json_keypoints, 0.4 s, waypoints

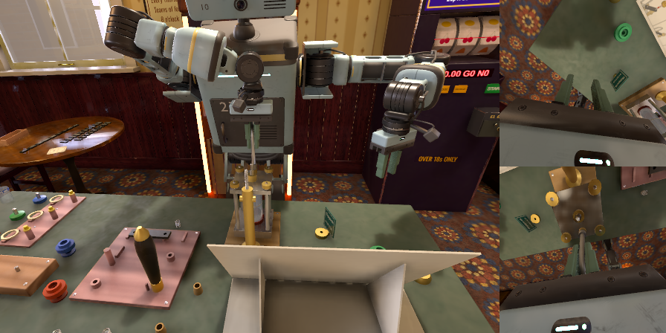R 342 46 1041, 0 0 -100, 0 -100 0, 9. L 345 420 961, 0 0 -100, 54 -84 0, 34. Base. Camera 1042 137 1346, -87 -13 -47, -12 99 -5
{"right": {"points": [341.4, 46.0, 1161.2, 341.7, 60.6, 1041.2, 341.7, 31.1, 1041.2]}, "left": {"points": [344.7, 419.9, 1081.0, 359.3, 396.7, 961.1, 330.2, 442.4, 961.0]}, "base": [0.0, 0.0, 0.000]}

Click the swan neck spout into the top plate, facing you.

{"right": {"points": [341.2, 46.1, 1146.4, 341.4, 56.1, 1026.4, 341.4, 35.9, 1026.4]}, "left": {"points": [344.8, 419.9, 1081.0, 359.3, 396.8, 961.0, 330.3, 442.4, 960.9]}}
